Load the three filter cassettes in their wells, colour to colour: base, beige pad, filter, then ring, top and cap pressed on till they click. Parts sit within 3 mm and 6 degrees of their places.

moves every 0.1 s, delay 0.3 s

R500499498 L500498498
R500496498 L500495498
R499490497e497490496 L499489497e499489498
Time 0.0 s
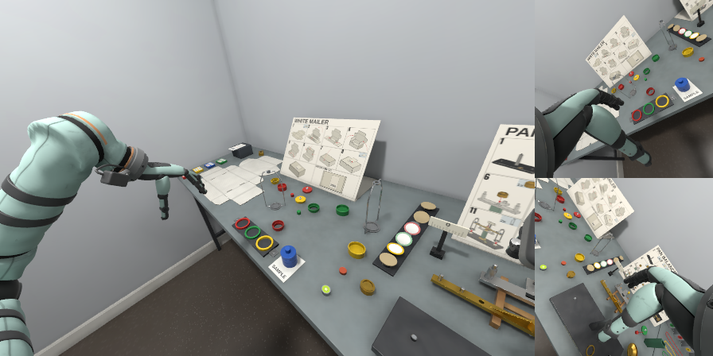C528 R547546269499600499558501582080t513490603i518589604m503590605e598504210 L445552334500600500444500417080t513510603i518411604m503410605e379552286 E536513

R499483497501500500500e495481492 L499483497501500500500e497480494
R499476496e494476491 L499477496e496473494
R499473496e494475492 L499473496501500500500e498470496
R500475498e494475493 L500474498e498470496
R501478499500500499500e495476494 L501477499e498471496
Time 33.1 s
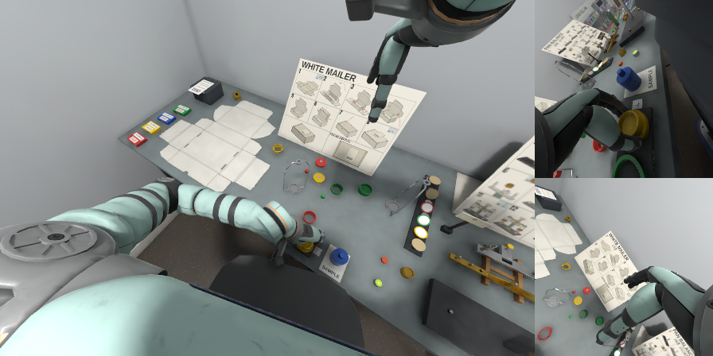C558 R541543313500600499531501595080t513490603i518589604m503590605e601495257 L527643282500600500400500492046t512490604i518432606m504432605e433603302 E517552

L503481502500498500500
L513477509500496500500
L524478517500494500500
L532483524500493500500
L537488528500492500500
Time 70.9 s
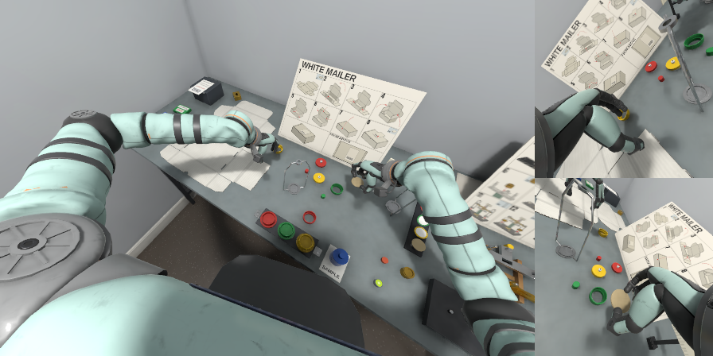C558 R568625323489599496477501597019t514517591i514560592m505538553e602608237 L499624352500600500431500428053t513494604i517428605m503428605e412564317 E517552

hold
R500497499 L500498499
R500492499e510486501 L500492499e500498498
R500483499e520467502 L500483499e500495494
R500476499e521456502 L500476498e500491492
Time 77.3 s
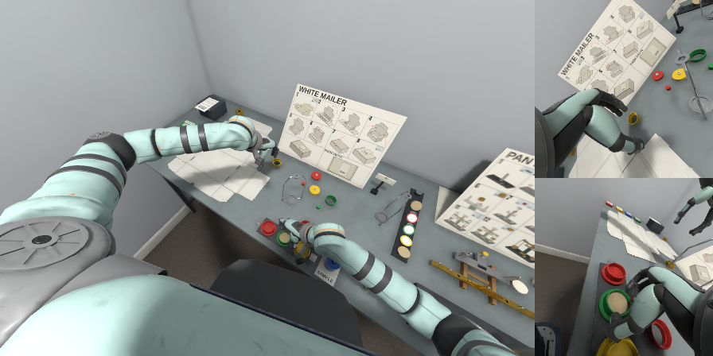C555 R515658299475596488456500590029t513510591i513568592m505536562e592617234 L501626358500600500430500428053t513494604i517428605m503428605e414573318 E517552

R530478495501498497500
R541482494502498497500
R547488493502498497500
R549492492502498497500
R550494492502498497500
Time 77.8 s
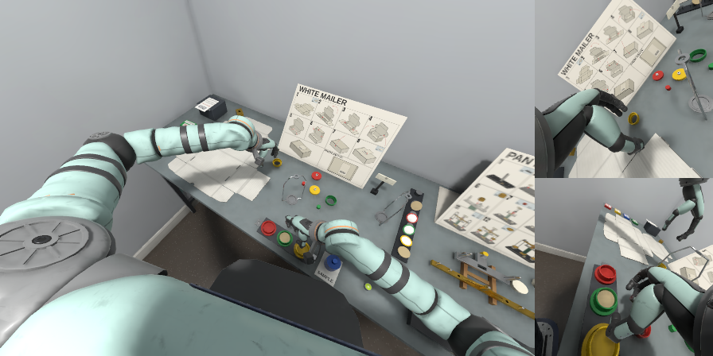C555 R522649297478597489455500589029t513510591i513568592m505536562e600613234 L501626358500600500430500428053t513494604i517428605m503428605e415573318 E517552

R550496492501498496500
R549497493502498496500
R549498493502498497500
R550499492501498496500e521468480
R550499492502498496500
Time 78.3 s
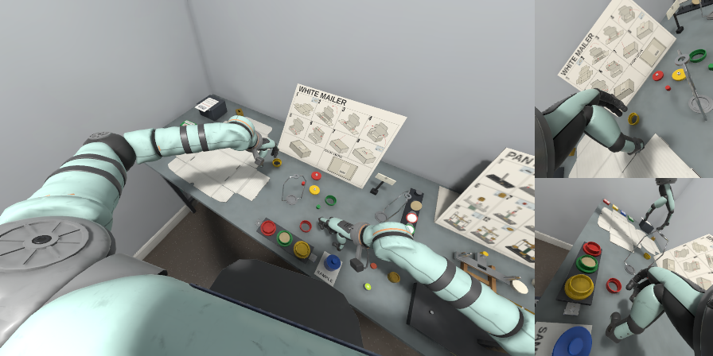C555 R549645294484598492451499587029t513510591i513568592m505536562e619598224 L500626358500600500430500428053t513494604i517428605m503428605e414573318 E517552

R549500493502498496500
R549501493502498496500
R549502493502497497500
R549503492502497497500
R548505492502498496500
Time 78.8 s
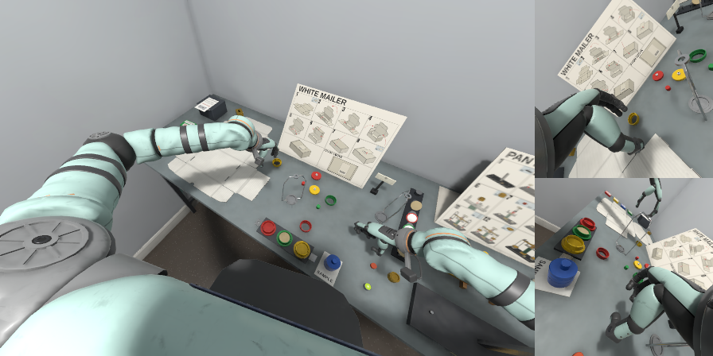C555 R577645290491600496448499585029t513510591i513568592m505536562e630579213 L500625358500600500430500428053t513494604i517428605m503428605e414573318 E517552

R543508493502498496500
R536510494501498497500
R524511496501499497500
R513511497
R505506498
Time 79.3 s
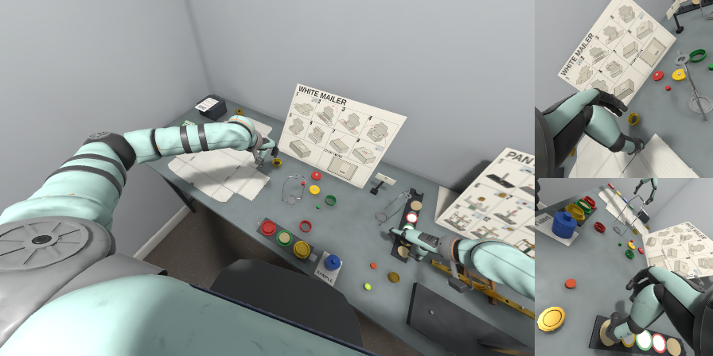C555 R604648287497600499444499583029t513510591i513568592m505536562e633567208 L500625358500600500430500428053t513494604i517428605m503428605e414573318 E517552

R501501499500499499500
hold
hold
L499499499
hold
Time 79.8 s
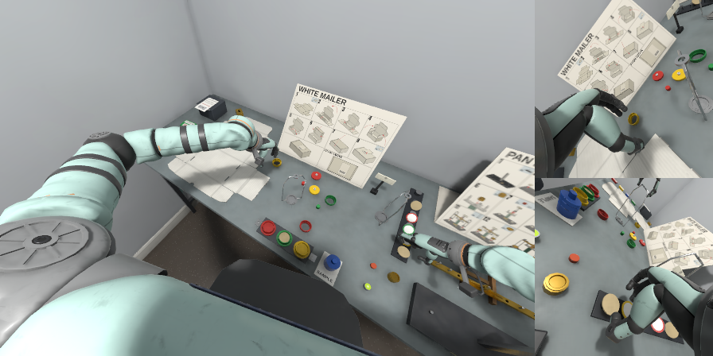C555 R611653286500600500443500582029t513510591i513568592m505536562e632570207 L500625358500600500430500428053t513494604i517428605m503428605e414573318 E517552

R498498500
hold
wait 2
R498508500
R498517500
R498516500
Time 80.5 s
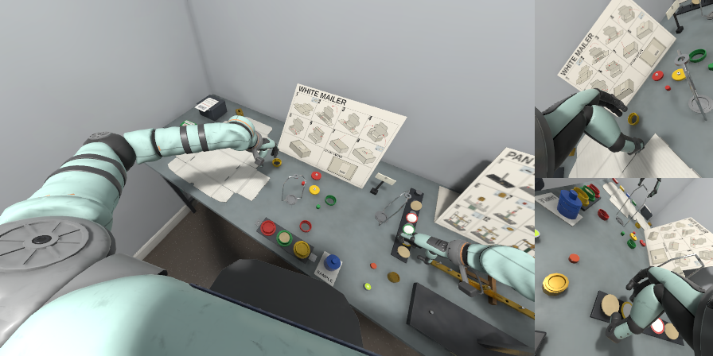C555 R611653286500600500443500582029t513510591i513568592m505536562e633570207 L500626358500600500430500428053t513494604i517428605m503428605e414573318 E517552

R499511500
R499506499
R499502499
hold
hold
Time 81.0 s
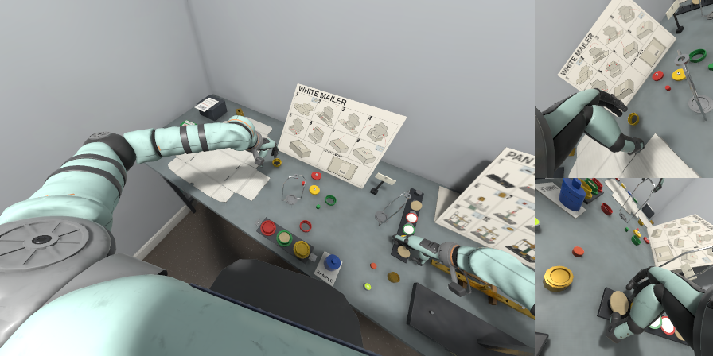C555 R611660286500600500443500582029t513510591i513568592m505536562e631575208 L500626358500600500430500428053t513494604i517428605m503428605e414573318 E517552

Rt500503500i500497500
Rt501506500i501495500
hold
Ri501495500
R499499499i500495500
Rt500501500i500495500
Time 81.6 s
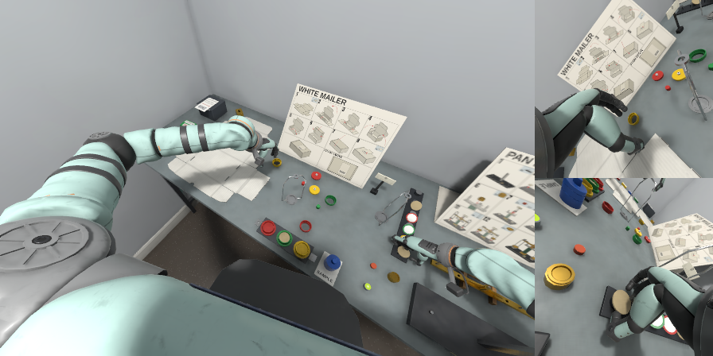C555 R611661286500600500443500582026t513513591i513566592m505536562e631576208 L500626358500600500430500428053t513494604i517428605m503428605e414573318 E517552

Rt500497499i500499499
Rt499500499i500498499m500500499
Rt500503499i501497498m500500497
Ri501496499
Rm500500497
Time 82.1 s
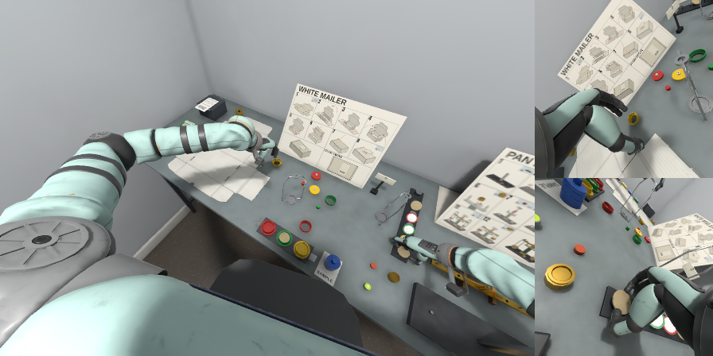C555 R611661286500600500443500582021t514514591i514561591m505536562e631576208 L500626358500600500430500428053t513494604i517428605m503428605e414573318 E517552

Rt500503499i500495499m500500497
hold
R499497500m500500497
R498489500
R495480500500501501500m500501498
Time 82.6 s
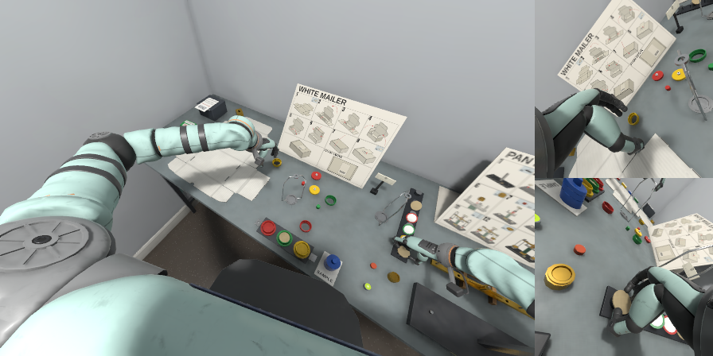C555 R611661286500600500443500582019t514517590i514560591m505537558e631576208 L500626358500600500430500428053t513494604i517428605m503428605e414573318 E517552

R483473503t500501499i501497499
R470472505499501502500m500500501
R459476507499502502500
R452482509499502502500t500501500i500496499
R448487510498502503500i500495499e495521513
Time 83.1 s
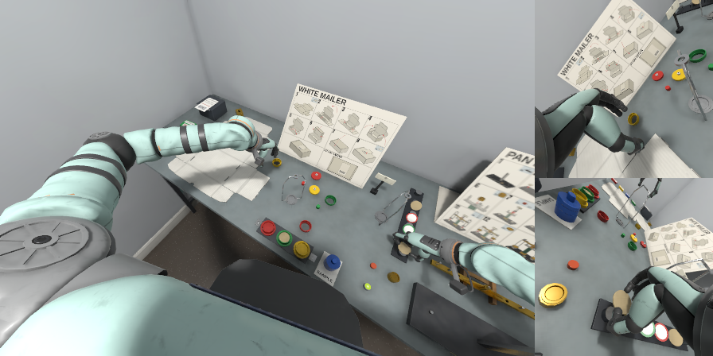C555 R606652287499600500444500583019t514517590i514560591m505537555e632571208 L500626358500600500430500428053t513494604i517428605m503428605e414573318 E517552

R447491510498502503500t500502500m500500499e491530514
R447494510499502503500
R448495510499502502500t500503498i501495498
R447497509499502502500i501494498m500501498
R447498509499502503500
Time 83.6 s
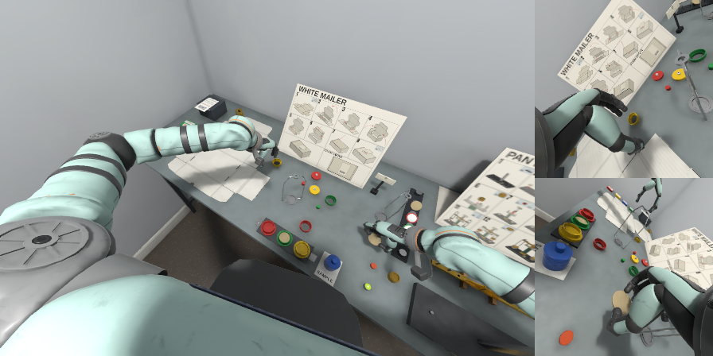C555 R579645292495600497447500585019t514517591i514560592m505537556e631577214 L500626358500600500430500428053t513494604i517428605m503428605e414573318 E517552

R448498509499502503500t499502499i501495498
R448498509499502502500t499501499i501497499
R447499509499502502500m500499502
R447499510499502503500
R448500509499502503500m500499503
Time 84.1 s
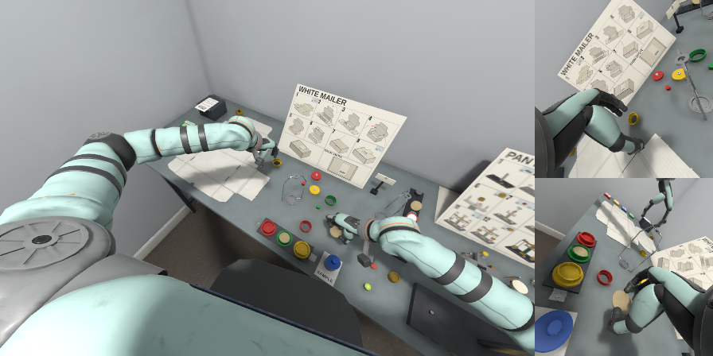C555 R550644298490599495450500587019t514517591i514560592m505538554e620596227 L500626358500600500430500428053t513494604i517428605m503428605e414573318 E517552

R448501509499502502500
R448503509499502502500i500495498
R450504509499502502500t500502499m500501499
R455507507499501502500
R462509506500501502500t500504499i501494498m500500498
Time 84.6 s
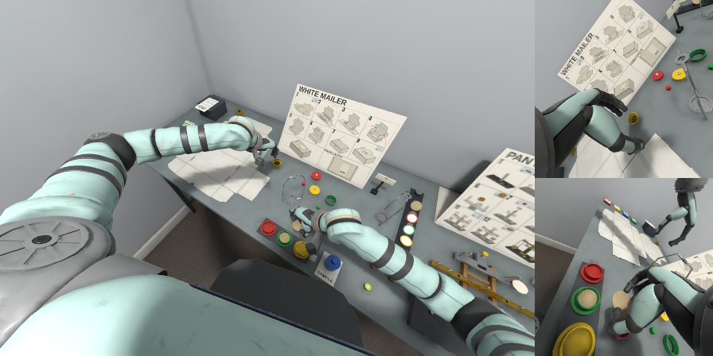C555 R521645304486599493454500589019t514517591i515560592m505537557e600610242 L500626358500600500430500428053t513494604i517428605m503428605e414573318 E517552

R474511504500501502500m500500498
R486511502500501502500m500500498
R495507500
hold
hold
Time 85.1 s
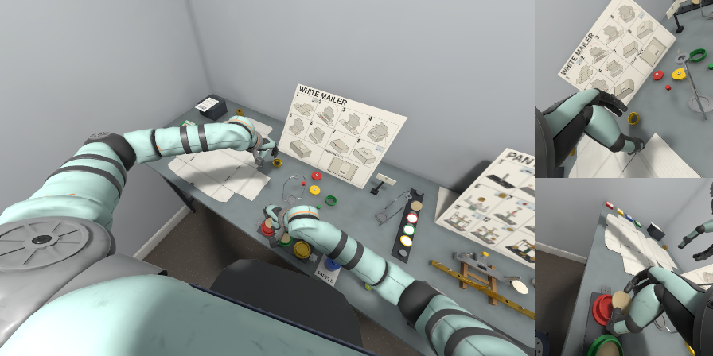C555 R501651308483598491456501590019t514517591i514560592m505537554e581616249 L501626358500600500430500428053t513494604i517428605m503428605e415573318 E517552

hold
hold
R500499499
R500500499499500502500
R500503498497500506500
R500505498496500510500
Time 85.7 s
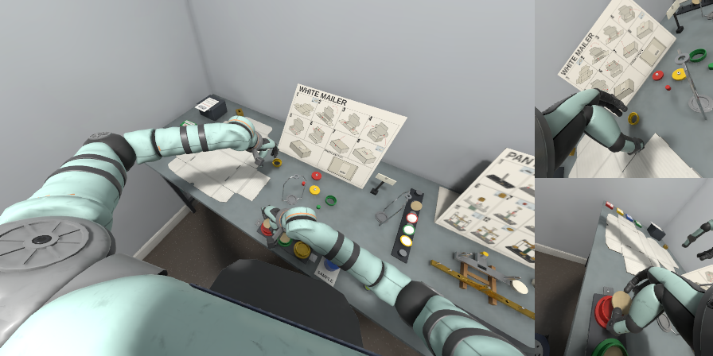C555 R500652308482598491456500590019t514517591i514560592m505537554e579616249 L501626358500600500430500428053t513494604i517428605m503428605e415573318 E517552

R500505498495500511500
R501506498496500508500
R501507499
R500507499500500501500
R500505499
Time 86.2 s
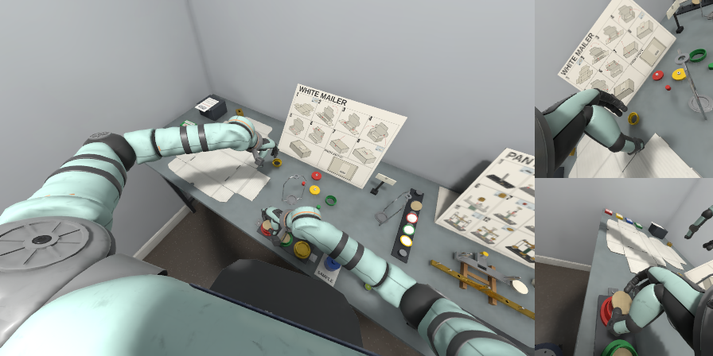C555 R499655307469594485456500590019t514517591i514560592m505537554e581616248 L500626358500600500430500428053t513494604i517428605m503428605e414573318 E517552

R501502499
R503500500
R503499500t499502499i500497499
Rt499500500i500499500
Rt500499500i500501500
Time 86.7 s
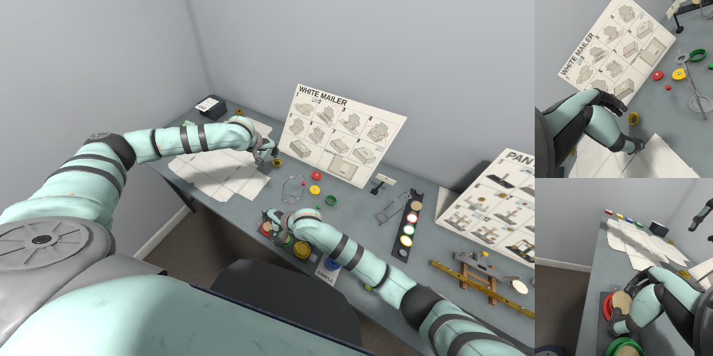C555 R499658307467593484456500590019t514517591i514560592m505537554e582617247 L501626358500600500430500428053t513494604i517428605m503428605e415573318 E517552

Rt500498500i500502500
Rt500497500i500503500
Rt499495500i499506500m500500502
Rt498495500i499507500m500500505
Rm500499506
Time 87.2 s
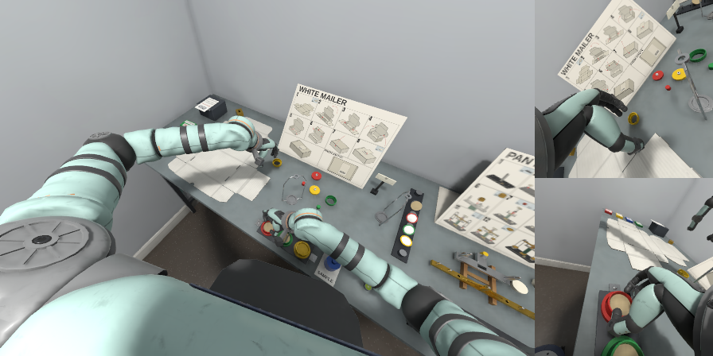C555 R500658308467593484456500590021t514515591i514561592m505537554e582617247 L501626358500600500430500428053t513494604i517428605m503428605e415573318 E517552

Rt500498500m500499506
hold
Rm500500503
R501499499
hold
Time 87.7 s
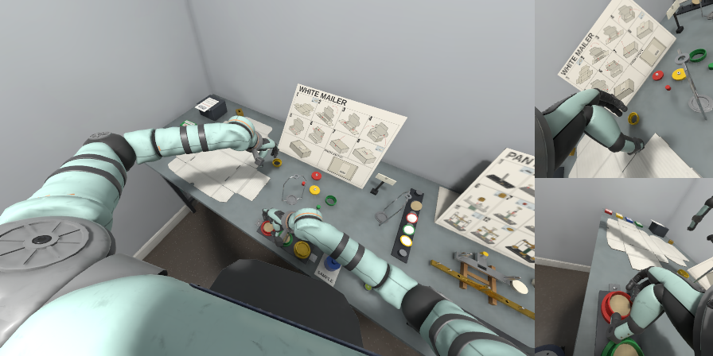C555 R500658308467593484456500590030t512510591i513568592m505536560e582617247 L500626358500600500430500428053t513494604i517428605m503428605e415573318 E517552

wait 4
R501499499
hold
hold
R503489499501500499500
R506479499502500498500
R518477496504499496500
R532480492506498495500
R542484489508497494500
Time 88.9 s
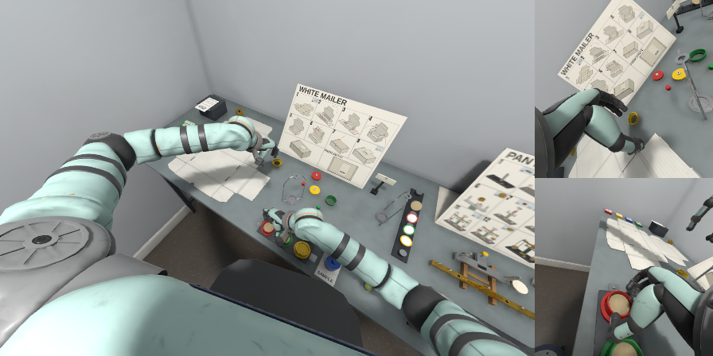C555 R501657308468593485456500590030t513510591i513569592m505536562e583616247 L501626358500600500430500428053t513494604i517428605m503428605e415573318 E517552

R548486488508497493500
R550488489507497492500
R550490490507497493500
R550493491507497493500
R550496491506497493500
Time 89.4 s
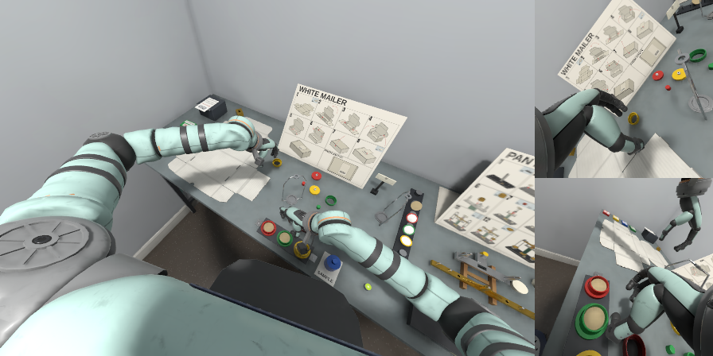C555 R519647304478597495453493588030t513510591i513569592m505536562e598612241 L500626358500600500430500428053t513494604i517428605m503428605e414573318 E517552

R550498489506497494500
R551499489507497494500
R551499489507497494500
R550497489506498494500
R549496490506498493500
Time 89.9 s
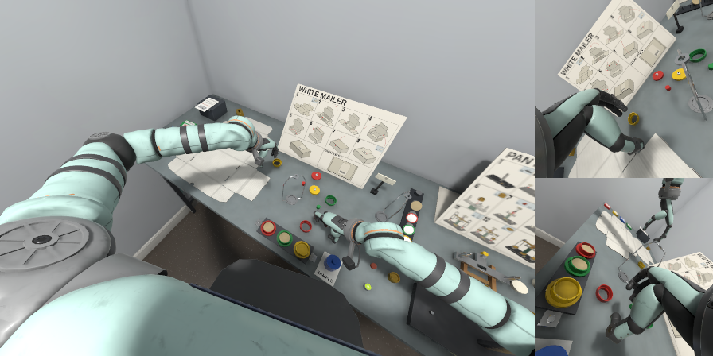C555 R547644299490599507446489584030t513510591i513569592m505536562e618599227 L500626358500600500430500428053t513494604i517428605m503428605e414573318 E517552

R550497491506498493500
R550497491507498494500
R550498491507498493500
R550500491507498492500
R550500492507499492500
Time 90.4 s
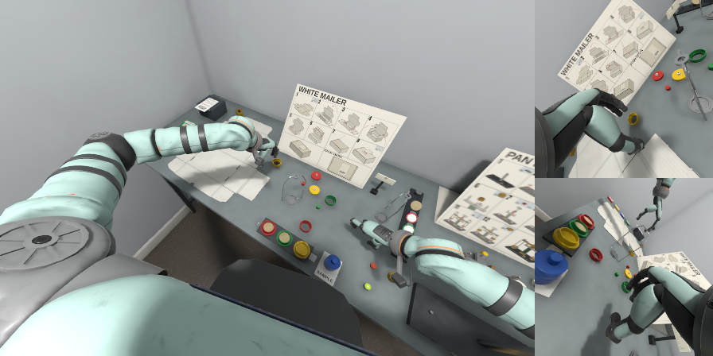C555 R575643295501598519441485579030t513510591i513569592m505536562e630579213 L500626358500600500430500428053t513494604i517428605m503428605e414573318 E517552

R549499497508499492500
R548497505508498492500
R544498516508499491500
R540500527508499491500
R533504536508498491500
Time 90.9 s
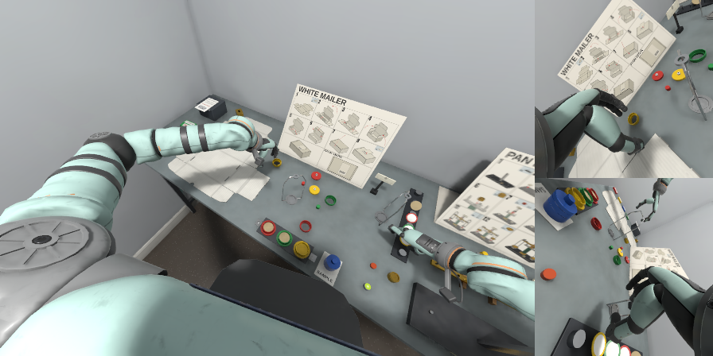C555 R603643292514593533436483575030t513510591i513569592m505536562e634563205 L500626358500600500430500428053t513494604i517428605m503428605e414573318 E517552

R527508540508497491500
R526511540508496492500
R527512539507494493500
R526514532506493493500
R523516523505493494500
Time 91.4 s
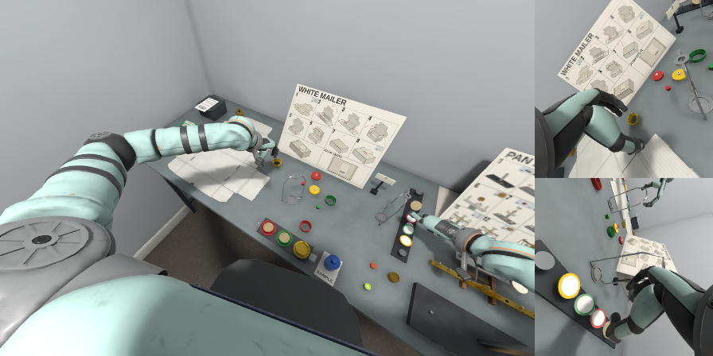C555 R625645307526584548430482569030t513510591i513569592m505536562e634564216 L500626358500600500430500428053t513494604i517428605m503428605e414573318 E517552

R516516512504494496500
R509513505503496497500
R503507501502498498500
hold
hold
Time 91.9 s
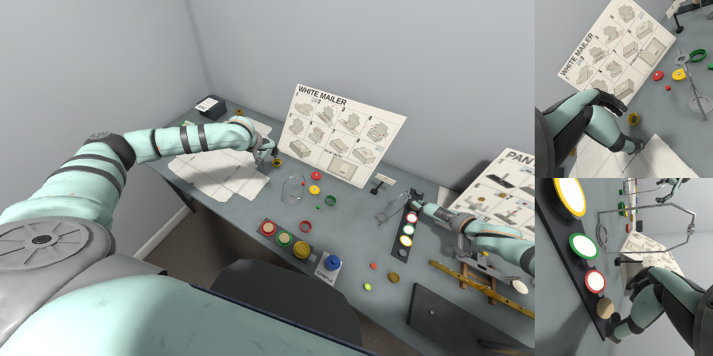C555 R639653323528575560420483558030t513510591i513569592m505536562e630573234 L500626358500600500430500428053t513494604i517428605m503428605e414573317 E517552

hold
hold
hold
hold
R498498500
hold
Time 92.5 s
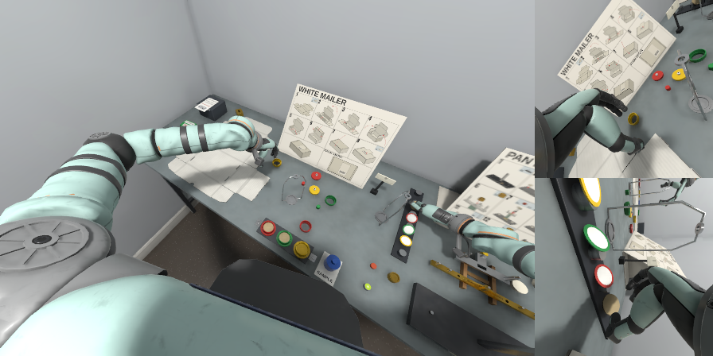C555 R640655323528574562419484556030t513510591i513569592m505536562e629575235 L500626358500600500430500428053t513494604i517428605m503428605e414573318 E517552

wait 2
R501505506499501500500
R503511512498501500500
R503510511
R502507507499500499500
R501504503
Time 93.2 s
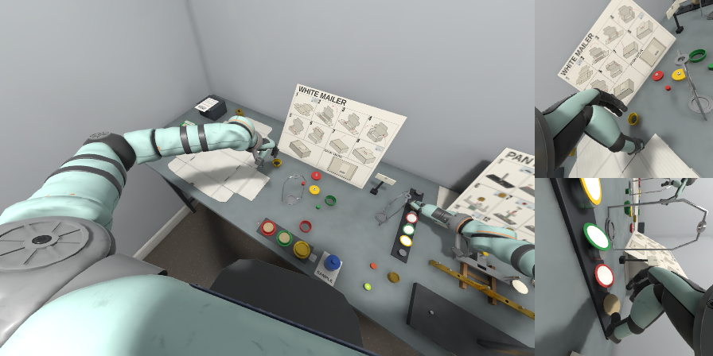C555 R640657325528574561419484556030t513510591i513569592m505536562e628577237 L500626358500600500430500428053t513494604i517428605m503428605e414573318 E517552

R501501501
R500499500
hold
Rt500501500i500497500
Rt501504500i501495500
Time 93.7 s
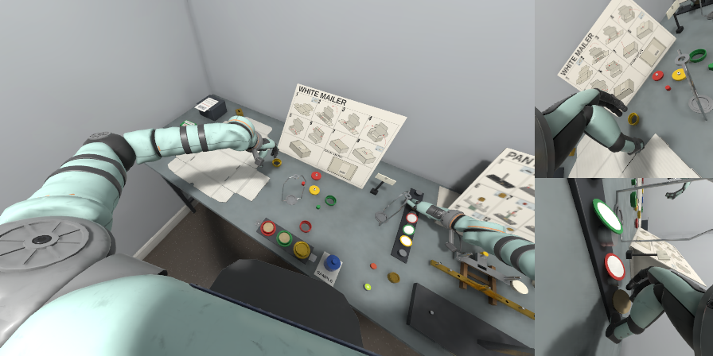C555 R642661329528575560419485557030t513510591i513569592m505536562e624581243 L500626358500600500430500428053t513494604i517428605m503428605e414573317 E517552

hold
Rt501506500i501495500
Ri500495500
Ri500495500
Rt500500499i500499500
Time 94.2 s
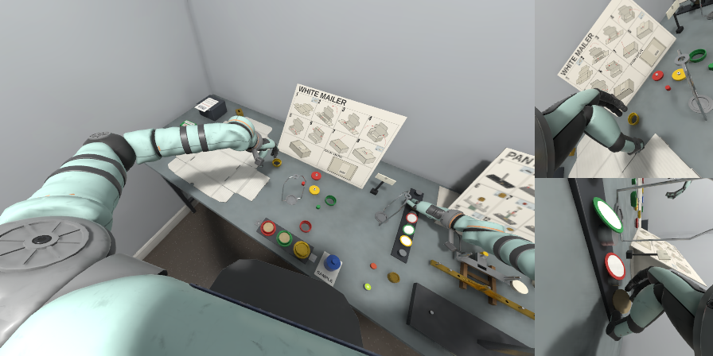C555 R642661329528575560419485557025t513513591i514564592m505536562e624581243 L500626358500600500430500428053t513494604i517428605m503428605e414573318 E517552

Ri500498499m500500499
Rt500502499i501496498m500500497
hold
Rt500505499i501495499m500500497
Rt500505499m500500497
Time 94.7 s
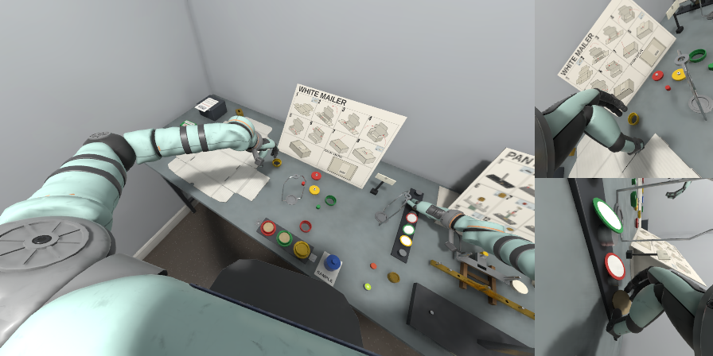C555 R642661329529575560419485557021t514515590i514560592m505536562e624581243 L500626358500600500430500428053t513494604i517428605m503428605e414573318 E517552

Ri500495499
Rt500504499m500500497
hold
R499497499
R498489498499500501500t500503499m500501498
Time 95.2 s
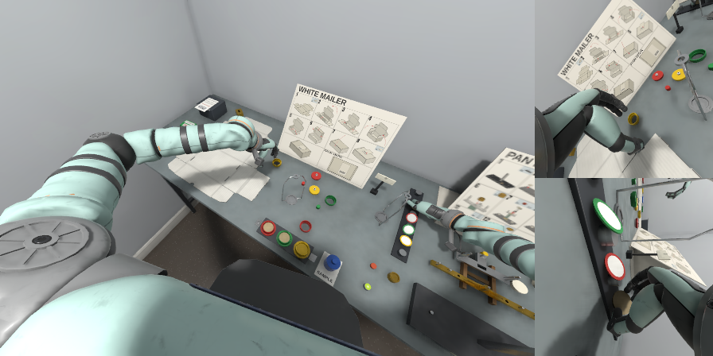C555 R642661329529575560419485557019t514517591i514560591m505536557e624581243 L500626358500600500430500428053t513494604i517428605m503428605e414573318 E517552

R496479496498501502500
R490472488496502503500
R482470478495502504500
R475474468493502505500
R470480462492502506500t500504498m500500499
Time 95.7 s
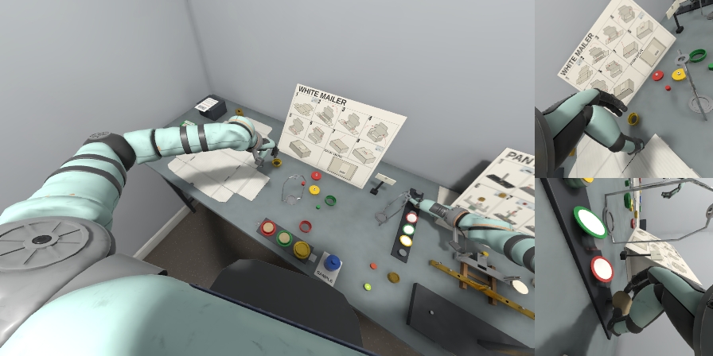C555 R640655327528577558420485558019t514517591i514560591m505537554e627576241 L500626358500600500430500428053t513494604i517428605m503428605e414573317 E517552

R467487459492502507500
R466492459492502507500
R466494459492502507500
R466496458492503507500
R464498459492503507500
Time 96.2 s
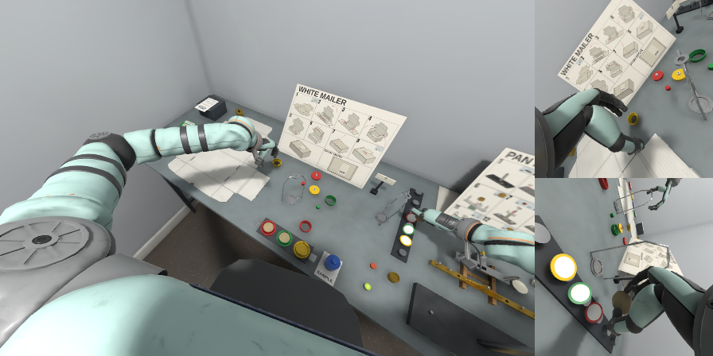C555 R626645309522586545424486564019t514517591i514560592m505538553e635559225 L500626358500600500430500428053t513494604i517428605m503428605e414573318 E517552

R462499462492502506500
R458499467492502506500
R454499472492502507500
R451499479492502507500
R449499486492503506500
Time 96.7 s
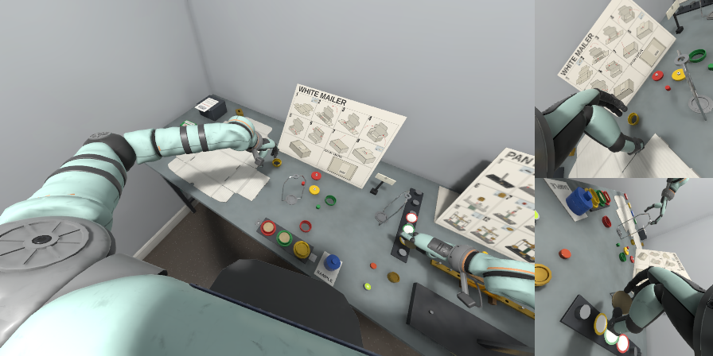C555 R606644287514594531430488570019t514517591i514560592m505537553e635554211 L500626358500600500430500428053t513494604i517428605m503428605e414573318 E517552

R447498493492503506500
R447498500492502506500
R447499506492502506500
R448499510493503506500e488544523
R448499511493503506500e483545527
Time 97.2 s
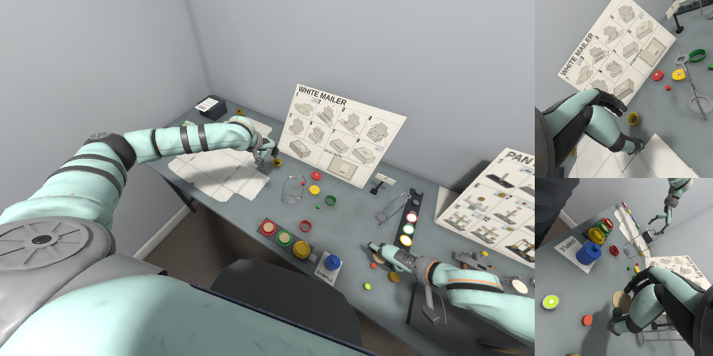C555 R578644279504599515435491575019t514517591i514560592m505537553e634564207 L500626358500600500430500428053t513494604i517428605m503428605e414573318 E517552

R448500511492502506500e479543531
R449502512492502506500e475540533
R450504511493503506500e472536533
R455507510493503505500e471531528
R462510508494502505500e473525522
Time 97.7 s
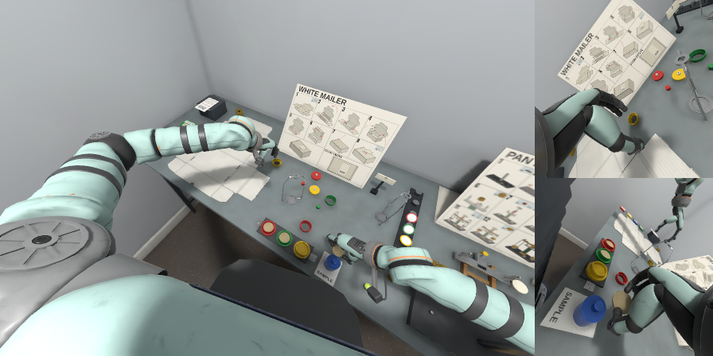C555 R549645284493600500439496579019t514517591i514560592m505537553e626587221 L500626358500600500430500428053t513494604i517428605m503428605e414573318 E517552

R474512505496501504500
R486512503497501502500
R494507500499501501500
hold
hold
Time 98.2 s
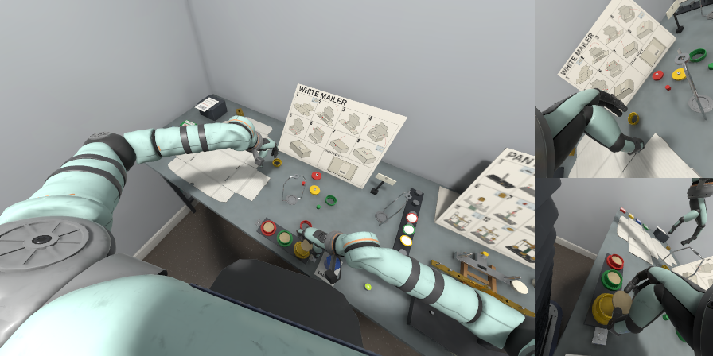C555 R529651289485598489443500582019t514517591i514560592m505537553e612603234 L500626358500600500430500428053t513494604i517428605m503428605e415573318 E517552

hold
hold
hold
R501499499
hold
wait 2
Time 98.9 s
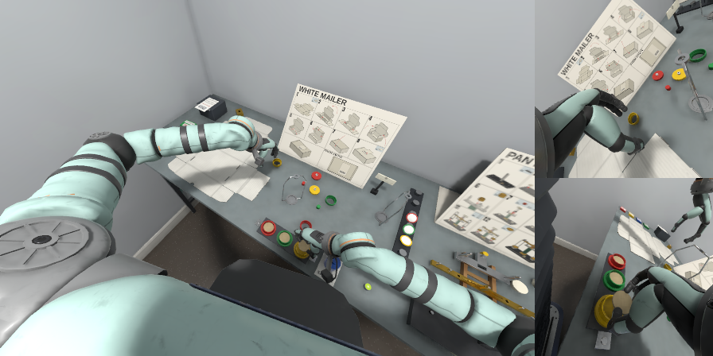C555 R528652289484598489443500582019t514517591i514560592m505537553e611604234 L500626358500600500430500428053t513494604i517428605m503428605e414573318 E517552

R499501499497500504500
R498504498494500509500
R499505498493500510500
R499505499494500509500
R499506500497500505500
R500507499499500502500
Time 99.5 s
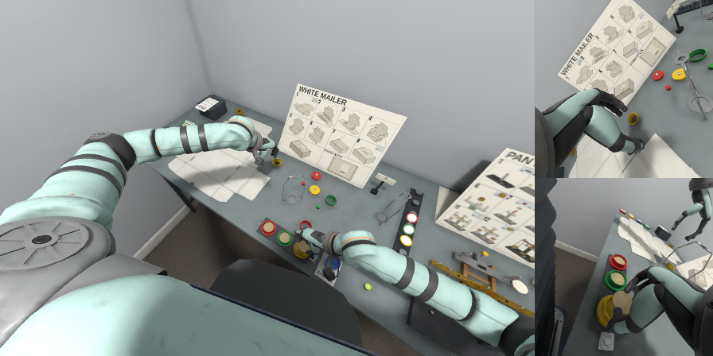C555 R528653288478596485443500582019t514517591i514560592m505537553e612603234 L500626358500600500430500428053t513494604i517428605m503428605e414573318 E517552

R500506499
R500504499
R501501500
R503499501t500502499i501496499
R502499501t500501500i500498500
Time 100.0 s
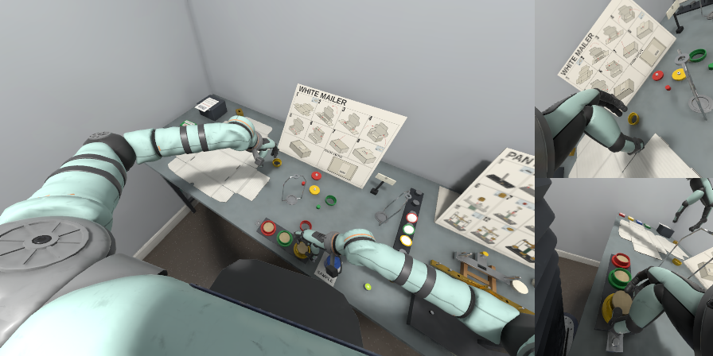C555 R527657288469593479443500582019t514517591i514560592m505537553e612603235 L500626358500600500430500428053t513494604i517428605m503428605e414573318 E517552

Rt500499500i500501500
Rt500498500
Ri500502500
Rt499495500i499505500m500499502
Rt498494500i499508500m500500505
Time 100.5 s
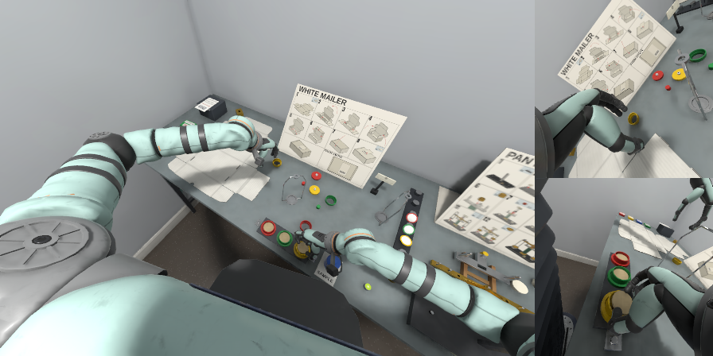C555 R528658289469593479443500582019t514517591i514560592m505537553e612602235 L500626358500600500430500428053t513494604i517428605m503428605e414573318 E517552

Rt499495500m500499506
Rm500500505
Rm500500504
Rm500500503
hold
